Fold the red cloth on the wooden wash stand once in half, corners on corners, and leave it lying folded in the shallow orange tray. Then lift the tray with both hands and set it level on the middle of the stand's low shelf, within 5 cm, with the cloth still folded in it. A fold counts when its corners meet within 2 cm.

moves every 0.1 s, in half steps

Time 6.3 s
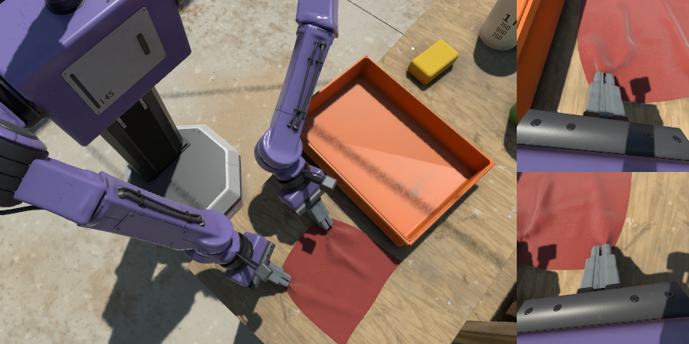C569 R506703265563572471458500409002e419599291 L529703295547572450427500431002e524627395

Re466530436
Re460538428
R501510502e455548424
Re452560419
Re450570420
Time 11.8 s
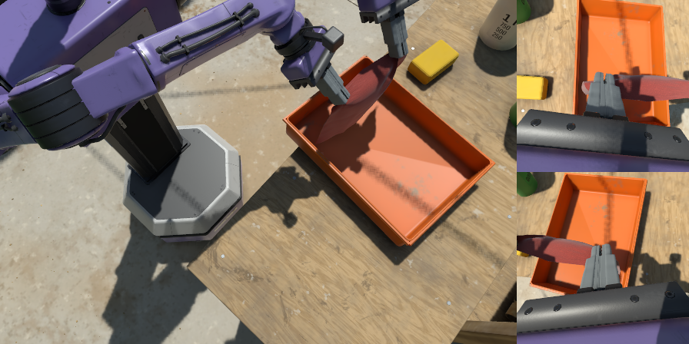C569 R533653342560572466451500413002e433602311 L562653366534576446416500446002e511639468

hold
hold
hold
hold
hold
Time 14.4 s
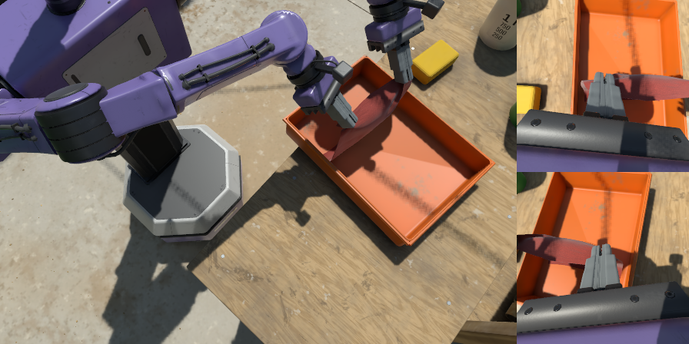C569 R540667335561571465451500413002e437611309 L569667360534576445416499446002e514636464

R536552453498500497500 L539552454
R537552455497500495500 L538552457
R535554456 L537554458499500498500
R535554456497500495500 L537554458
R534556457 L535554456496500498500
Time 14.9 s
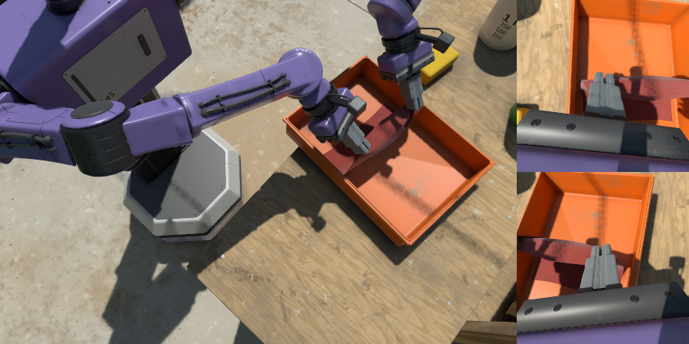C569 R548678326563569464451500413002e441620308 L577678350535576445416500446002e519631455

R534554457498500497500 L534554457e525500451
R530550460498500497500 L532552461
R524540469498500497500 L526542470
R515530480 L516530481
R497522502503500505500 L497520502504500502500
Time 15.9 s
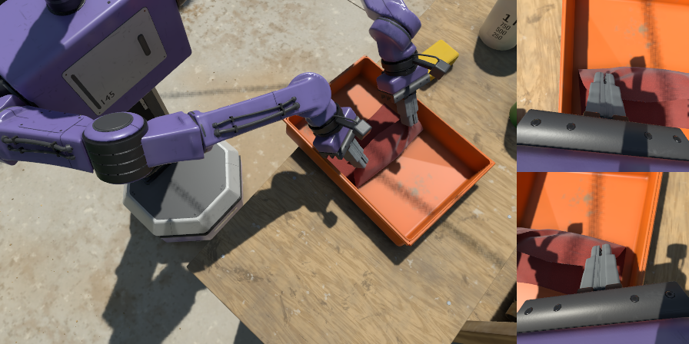C569 R548690325557575468451500413002e443628309 L578691349532580449416500446002e522632451

R473508531509500516500 L472510534512500506500
R484504516
hold
hold
hold
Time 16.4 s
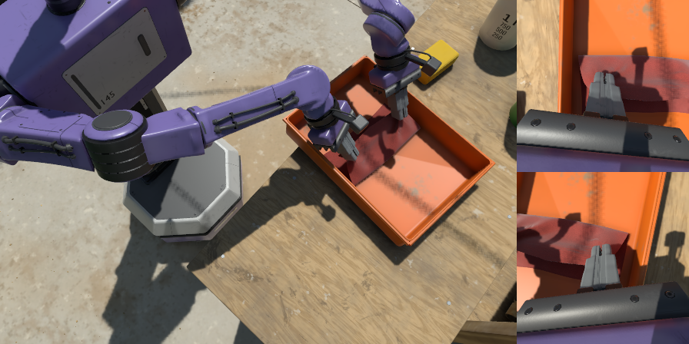C569 R544692330551581472451500413002e443628309 L573692354529584454416500446002e521632454

hold
R493504505501500504500 L496504505503500501500
R490510510503500508500 L490508510505500504500
R483518517506500513500 L483518517510500508500
R478522520507500514500 L479524522513500508500
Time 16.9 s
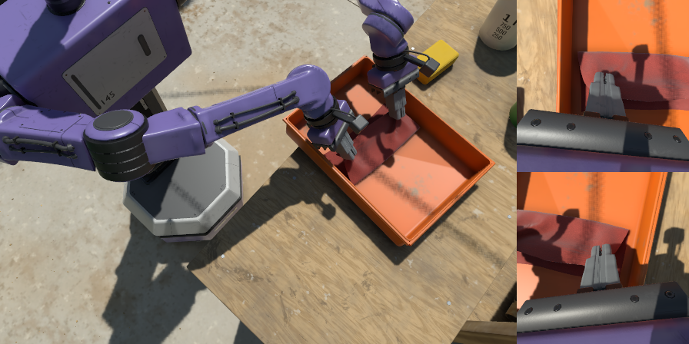C569 R543693331548584473451500413002e443628310 L572694356528585456416500446002e520633454

R476526521506502513500 L479528522512500506500
R479528519504500509500 L480528521509502503500
R484526516 L485524517
R490520510502500503500 L490520514504500502500
R495512506
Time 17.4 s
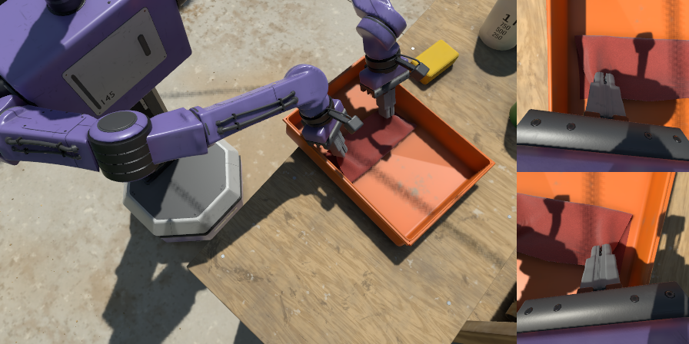C569 R539699335542587476451500413002e444630310 L568699360525589461416500446002e520634455

R497506502501500502514 L499506503501500502514
L500502500
hold
hold
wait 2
R500496500 L499496498
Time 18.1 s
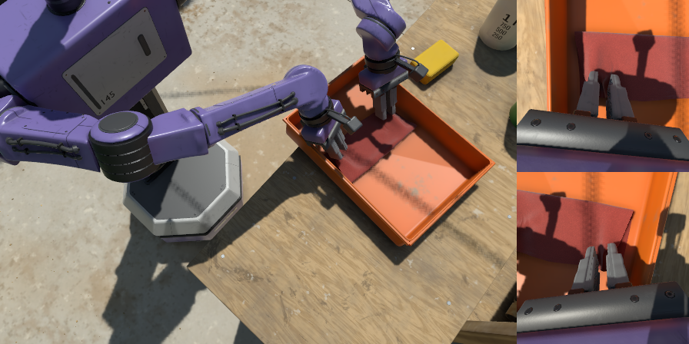C569 R539699336542588476451500413016e444631310 L568700360524589462416500446016e520634455

R500486500e500488500 L500486500e500488500
R500470500e500472500 L500470500e500472500
R499454498e500456500 L500454500e500456500
R499440498e499446498 L497440499e498450501
R497438499e499444498 L497438499e498448501
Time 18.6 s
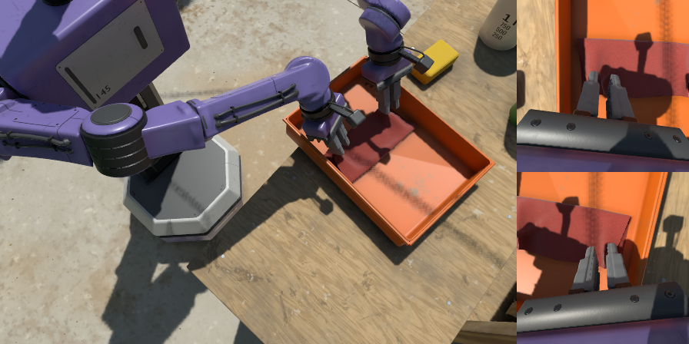C569 R539693335542588476451500413016e444625310 L568693360524589461416500446016e520628456

R500444500e500448500 L498444501e500452500
R500450500e500450500 L500450500e500450500
R500452500e500450500 L500452500e500450500
R500450500e500448500 L502450499e500448500
R500448500e500448500 L500448500e500448500
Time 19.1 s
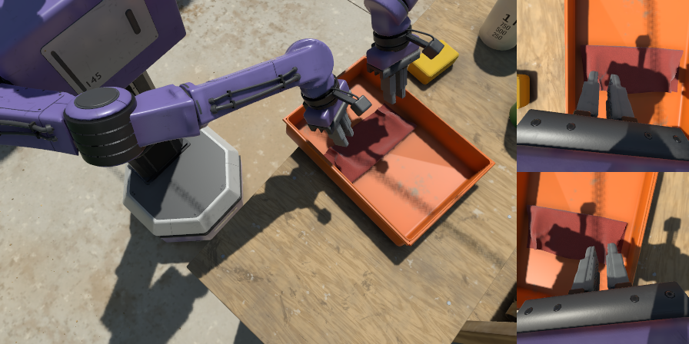C569 R539680335542588476451500413016e444614310 L568681360524589461416500446016e520617456

R500446500e500446500 L500446500e500446500
R498444501e500444500 L500444500e500444500
R498444501e500444500 L500444500e500444500
R500446500e500446500 L500446500e500444500
R499452498e500450500 L499452498e502446499
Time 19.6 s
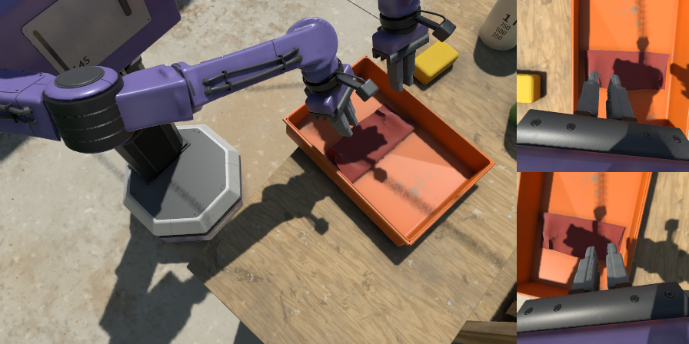C569 R539669336542588476451500413016e444602310 L568669360524589461416500446016e520606456

R499464498e501458502 L499462498e502452499
R499480498 Le502470496
R500492500
hold
hold
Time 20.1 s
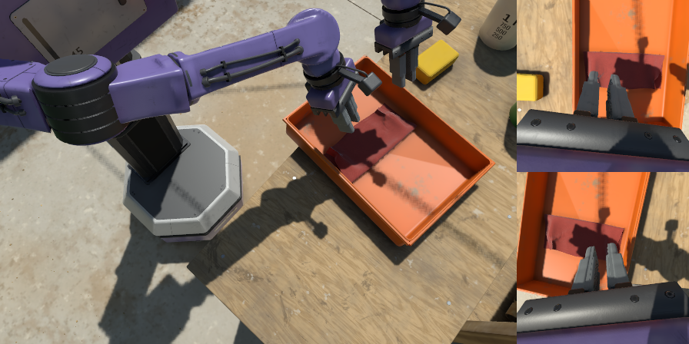C569 R539666335542588476451500413016e444596310 L568666360524589462416500446016e520600455

hold
hold
L497516499503496501500
L497538499507492503500
L496568501510486508500
L494590499512482511500
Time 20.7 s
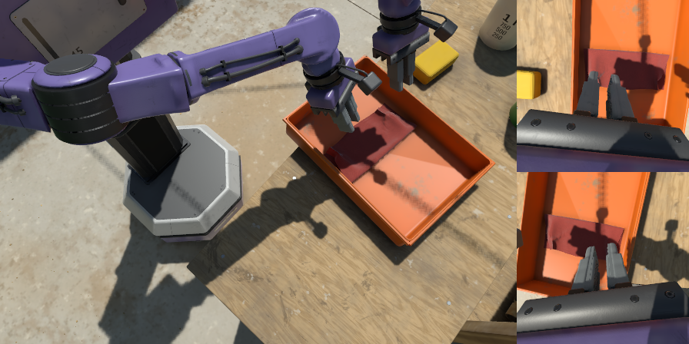C569 R539665336542588476451500413016e444596310 L568671360524591465418500443016e521599453

L494602499515480511500
L492604498514480510500
L493598500510484508500
L494586502506488505500
L497566502504494502500
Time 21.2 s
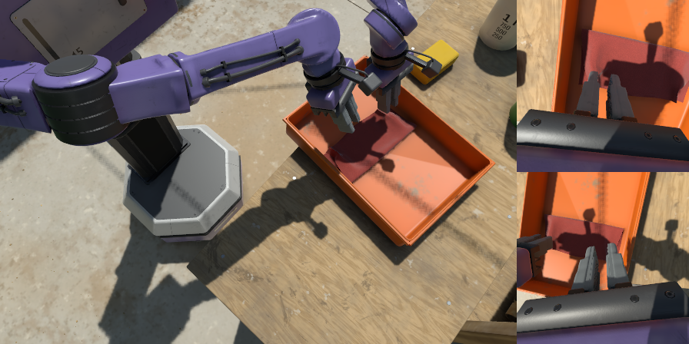C569 R539665335542588476451500413016e444596310 L567692360521595476426500433016e526601441

L498548501
L498526501
hold
hold
hold
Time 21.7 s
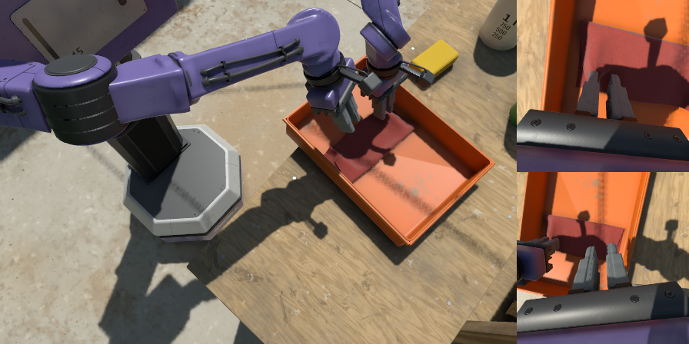C569 R539665335542588476451500413016e444596310 L566698360521595477426500432016e527602439

hold
L500506500
L500512500
L501520502
L501524502
L501524502
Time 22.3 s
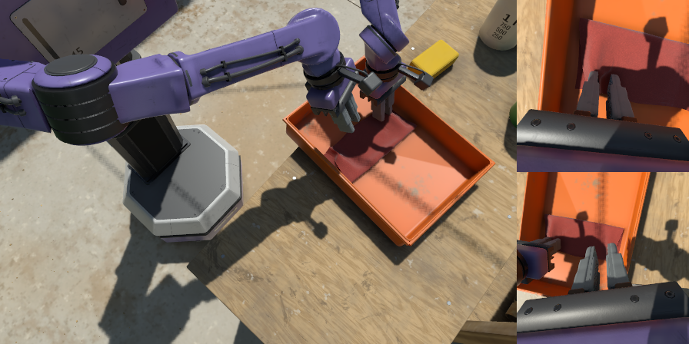C569 R539665335542588476451500413016e444596310 L566701360521595477426500432016e527603438

L499520503
L499512503
hold
hold
hold
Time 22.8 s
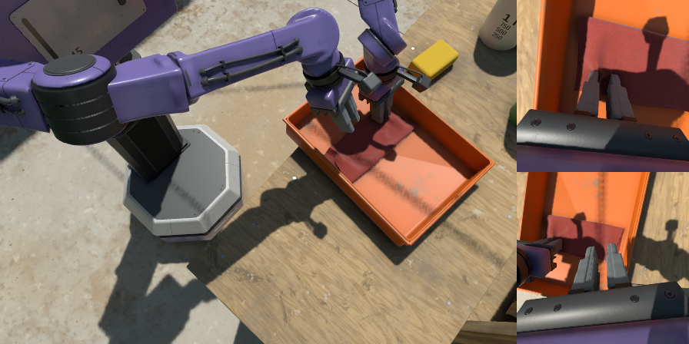C569 R539665335542588476451500413016e444596310 L566703361521595477426500432016e528604437

L502504503501500502504
L503504505501500502509
L505504504
L505504504500500500504
L506504505
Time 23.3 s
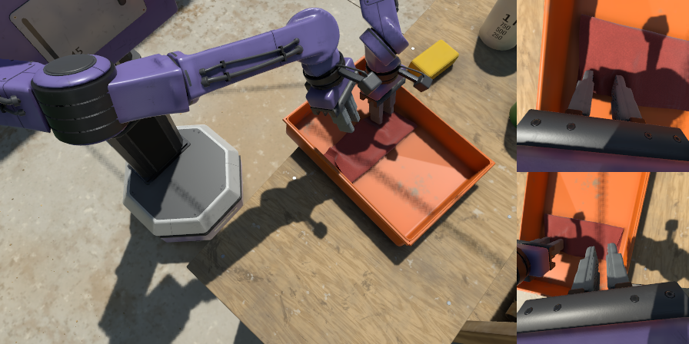C569 R539665335542588476451500413016e444596310 L567703361521595477426500433029e528604437

L506504505500500500504
L506504505
L505504507
L503504505
hold
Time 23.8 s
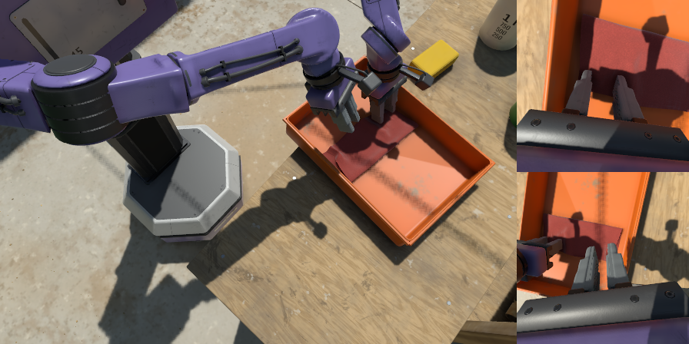C569 R539665335542588476451500413016e444596310 L568703362521595477426500433032e527604438

hold
R497502499498502497503 L501494502
R493506500497504495508 L501482502499500498500
R487514499492510491500 L503456498494500495500
R479520498488514486507 L505428497488502489500
R472524498485518481500e501496502 L507406493481502484500
